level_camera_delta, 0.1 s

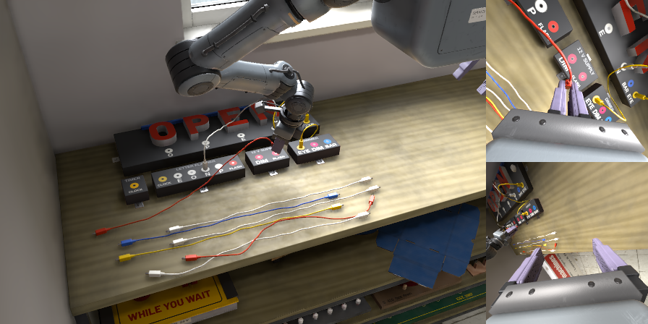R 636 658 1193, -53 85 -5, 84 53 12, 94. L 99 824 1119, -21 94 27, 39 -17 90, 11. Base. Camera 897, 0 62 79, 100 0 0

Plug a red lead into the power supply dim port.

R500500500 L488501510503508517489
